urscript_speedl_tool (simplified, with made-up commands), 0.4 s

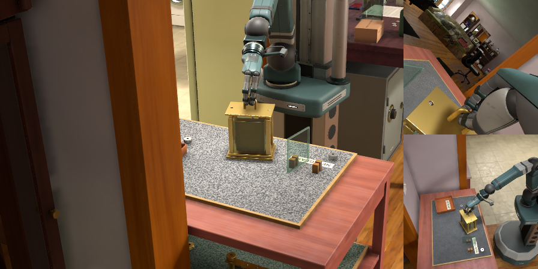R 101 716 1704, -14 94 -32, -20 -34 -92, 0, tips 15 39 124, 21 51 124, 4 50 125. Base. Camera 897, -2 43 90, 100 5 0

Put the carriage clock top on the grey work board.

speedl(in_tool([-0.002, 0.008, -0.029, 0.00, 0.00, 0.00]), a=5)
rq_move(255)
set_thumb([0.003, 0.015, -0.006])
set_index([-0.002, -0.008, -0.003])
set_middle([0.002, -0.003, -0.001])
set_base([0.000, 0.000, 0.000])
